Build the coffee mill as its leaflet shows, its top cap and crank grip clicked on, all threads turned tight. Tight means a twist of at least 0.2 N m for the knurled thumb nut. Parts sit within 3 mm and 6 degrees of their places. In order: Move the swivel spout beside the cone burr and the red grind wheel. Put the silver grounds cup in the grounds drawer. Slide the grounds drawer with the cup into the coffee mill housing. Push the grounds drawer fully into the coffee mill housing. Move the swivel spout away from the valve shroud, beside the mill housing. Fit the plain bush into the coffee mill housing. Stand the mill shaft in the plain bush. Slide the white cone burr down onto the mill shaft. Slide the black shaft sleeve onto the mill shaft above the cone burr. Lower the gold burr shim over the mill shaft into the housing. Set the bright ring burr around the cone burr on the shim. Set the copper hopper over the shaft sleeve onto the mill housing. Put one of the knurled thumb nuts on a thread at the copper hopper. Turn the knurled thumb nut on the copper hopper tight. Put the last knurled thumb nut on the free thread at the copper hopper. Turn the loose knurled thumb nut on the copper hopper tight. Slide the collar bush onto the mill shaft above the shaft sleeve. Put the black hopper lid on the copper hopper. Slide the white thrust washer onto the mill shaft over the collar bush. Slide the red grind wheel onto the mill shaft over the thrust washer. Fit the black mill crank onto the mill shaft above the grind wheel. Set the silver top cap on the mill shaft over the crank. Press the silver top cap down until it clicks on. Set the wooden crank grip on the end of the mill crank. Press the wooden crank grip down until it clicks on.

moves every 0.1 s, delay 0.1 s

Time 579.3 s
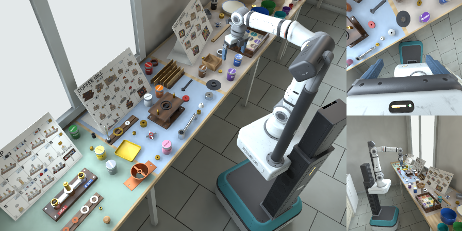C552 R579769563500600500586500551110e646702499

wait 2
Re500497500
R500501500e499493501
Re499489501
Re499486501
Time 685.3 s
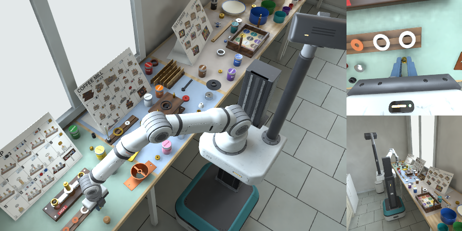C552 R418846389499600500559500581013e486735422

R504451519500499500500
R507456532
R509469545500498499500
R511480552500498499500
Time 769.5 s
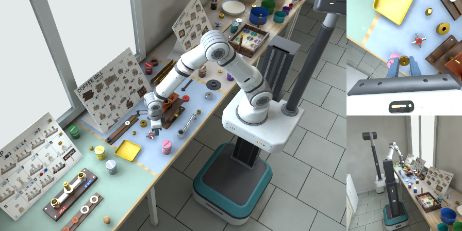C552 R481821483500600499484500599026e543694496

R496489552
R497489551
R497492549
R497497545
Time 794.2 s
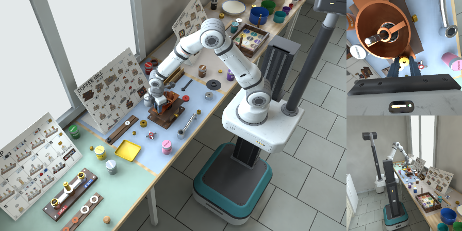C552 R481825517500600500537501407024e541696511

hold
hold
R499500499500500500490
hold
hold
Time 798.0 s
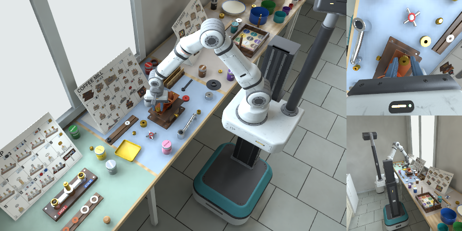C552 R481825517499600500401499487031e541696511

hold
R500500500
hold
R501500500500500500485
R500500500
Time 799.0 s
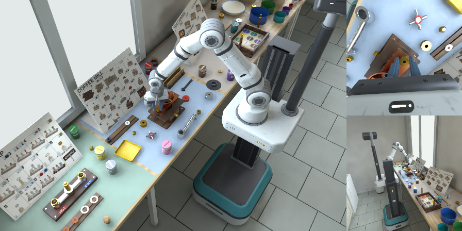C552 R481825517500600500402500483024e541696511

R500500500500533500500
R500500500500549500500
R500500500500554500500
R500500500500555500500
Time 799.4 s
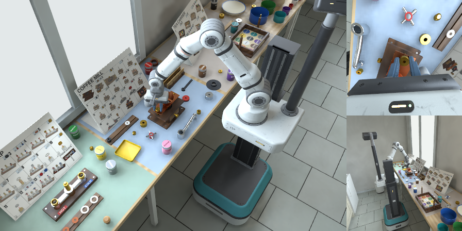C552 R481825517500600500402500522024e541696511

R500500500500555500500
R500500500499555500500
R500500500499555500500
R500500500500556500500
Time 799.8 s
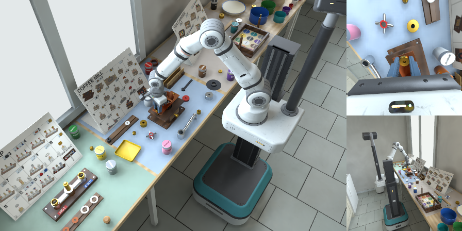C552 R481825517500600500454500589024e541696511

R500500500500556500500
R500500500500555500500
R500500500499555500500
R500500499499555500500
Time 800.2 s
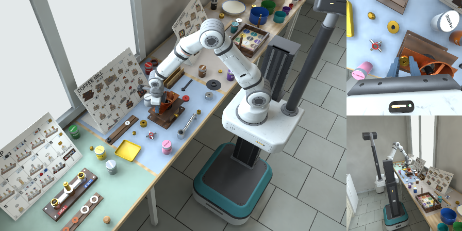C552 R481825517500600500531500595024e541696511

R500500499499555500500
R500500499500555500500
R500500499500556500500
R500500499499556501500
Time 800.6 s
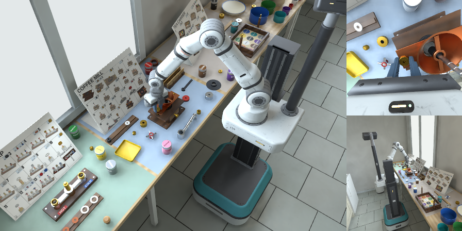C552 R481825517500600500584500554024e541696511

R500500499499555501500
R500500499499555500500
R500500499500555500500
R500500499500556500500
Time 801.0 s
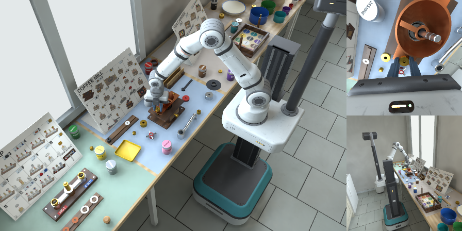C552 R481825517500600500595500469024e541696511

R500500499500556500500
R500500499499555500500
R500500499499555500500
R500500499500544500500
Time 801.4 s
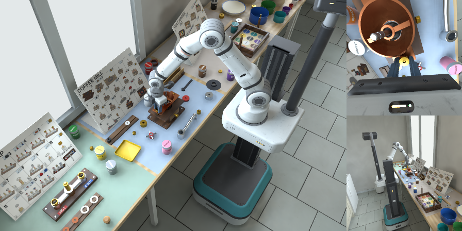C552 R481825517500600500546500411024e541696511

R500500499500523500500
hold
hold
R500500500500500500510
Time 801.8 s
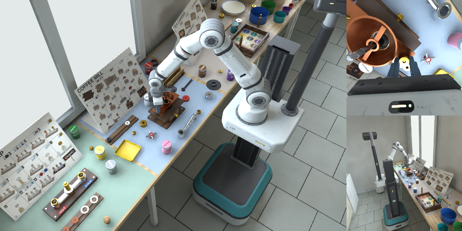C552 R481825517500600500517500401024e541696511

R500500500500500500507
hold
hold
R500500500
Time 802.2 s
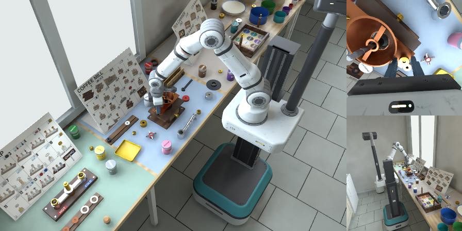C552 R481825517500600500517500401031e541696511

hold
R500499500500496500500
R500498500500478500500
R500497500500458500500
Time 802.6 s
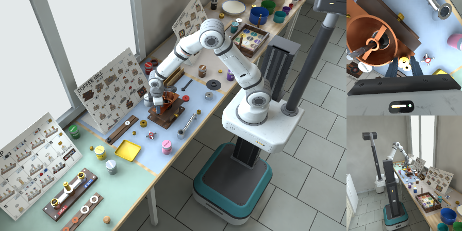C552 R481825517500600500522500402031e541696511

R500497500500447500500
R500497500500445500500
R500498500500445500500
R500498500500445500500
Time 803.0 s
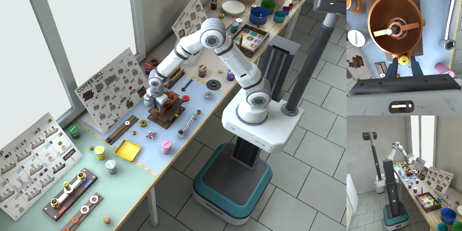C552 R481824517500600500587500450031e541695511

R500498500500445500500
R500498500500445500500
R500498500500445500500
R500499500500445500500
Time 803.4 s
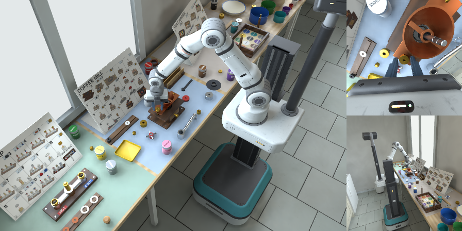C552 R481823517500600500597500526031e542695511

R500499500500444500500
R500500500500444500500
R500500500500445500500
R500500500501445500500
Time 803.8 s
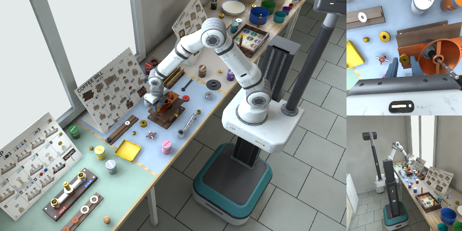C552 R481823517500600500558500582031e542695511

R500500500501445500500
R500500500500445500500
R500501500500445500500
R500501500500445500500
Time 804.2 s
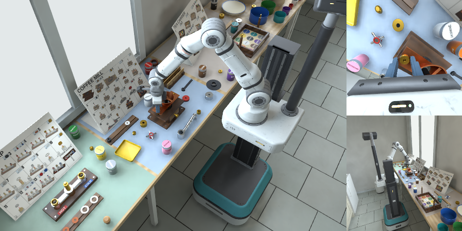C552 R481823517500600500474500597031e542695511

R500502500500445500500
R500502500500445500500
R500502500500444500500
R500502500501444500500
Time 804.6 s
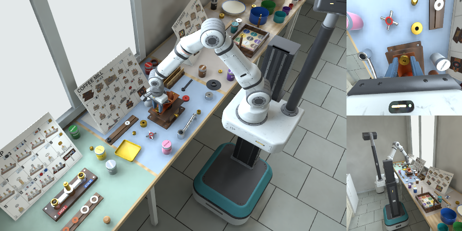C552 R481824517500600500413500550031e541695511

R500502500501445500500
R500502500500449500500
R500502500500467500500
R500501500500486500500
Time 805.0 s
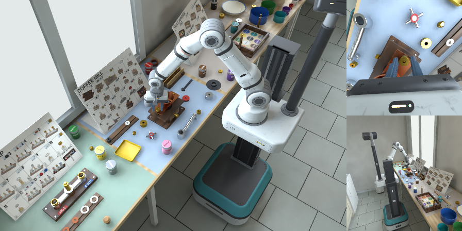C552 R481825517500600500401500485031e541696511

hold
hold
hold
R500500501500501500485
hold
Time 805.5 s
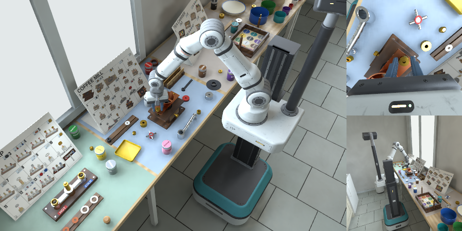C552 R481825517500600500402500482031e541696511

hold
hold
hold
hold
R500500499500512501500
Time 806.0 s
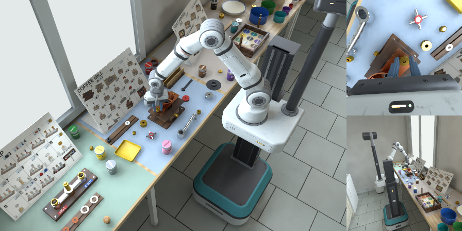C552 R481825517500600500401500483024e541696511

R500500499500533501500
R500500499500549500500
R500500499499555500500
R500500499499556500500
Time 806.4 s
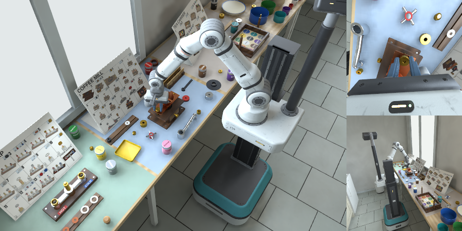C552 R481825517500600501402500522024e541696511

R500500499499556500500
R500500499500556500500
R500500500500556500500
R500500500499556500500
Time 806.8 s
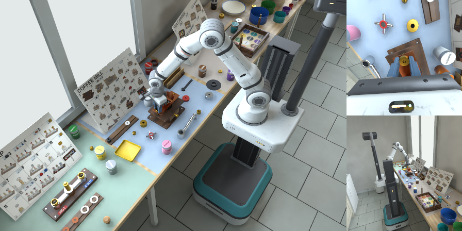C552 R481825517500600501447499585024e541696511

R500500500499556501500
R500500500499556500500
R500500500500556500500
R500500500500556500500
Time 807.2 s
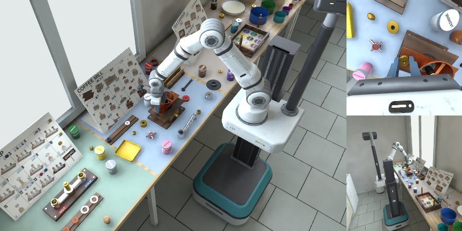C552 R481825517499600500524500597024e541696511

R500500500500555500500
R500500500499555500500
R500500500499556500500
R500500500500556500500
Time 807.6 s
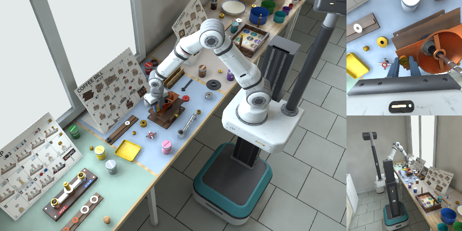C552 R481825517500600500585500552024e541696511

R500500500500556500500
R500500500500556500500
R500500500500556500500
R500500500500556500500
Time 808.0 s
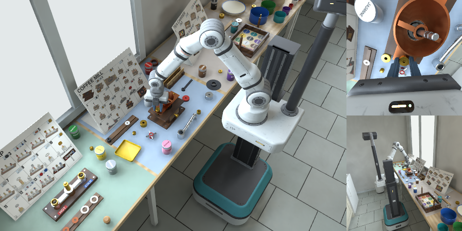C552 R481825517500600500594500466024e541696511

R500500500500556500500
R500500500500544500500
R500500500500523501500
hold
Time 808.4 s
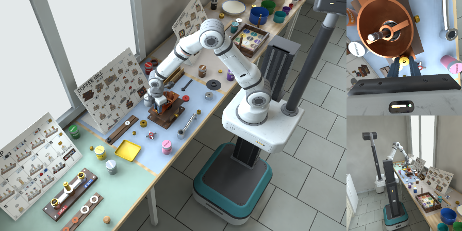C552 R481825517500600500551500414024e541696511

hold
hold
R500500500500517500500
R500500500500532500500
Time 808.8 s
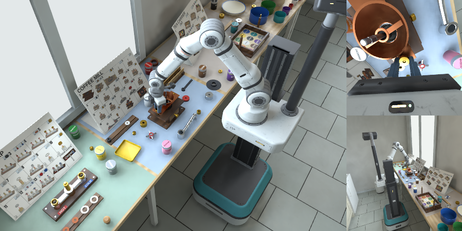C552 R481825517499600500548501412024e541696511

R500500500500526500500
hold
hold
R500500500500500500500
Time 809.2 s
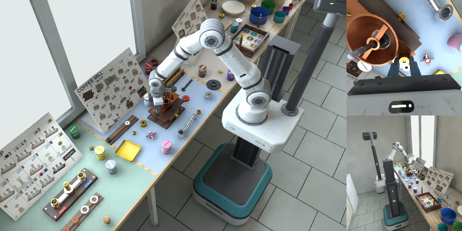C552 R481825517499600500521501402024e541696511

R500500500500500500510
R500500500500500500507
hold
hold
R500500500500497500500
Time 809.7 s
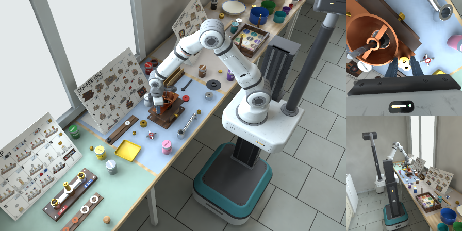C552 R481825517499600500521501402031e541696511

R500500500500478500500
R500499500500458500500
R500499500500447500500
R500499500500449500500
